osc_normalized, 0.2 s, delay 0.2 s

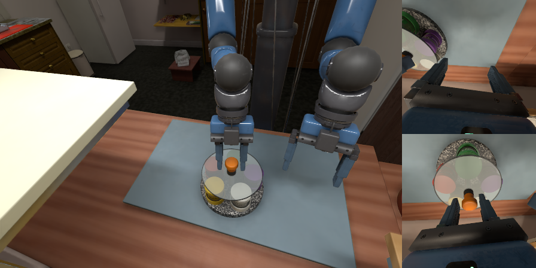R 624 -47 129, 33 7 -94, -20 98 0, 46. L 611 133 144, 34 -6 -94, 16 99 0, 94. Base. Camera 920 16 553, -64 -29 -72, -31 94 -10

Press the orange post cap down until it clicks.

[-0.058, -0.077, 0.074, 0.000, -0.001, -0.021, 0.02, 0.000, 0.000, 0.000, 0.000, 0.000, 0.000, -1.00, 0.000, 0.000, 0.000]
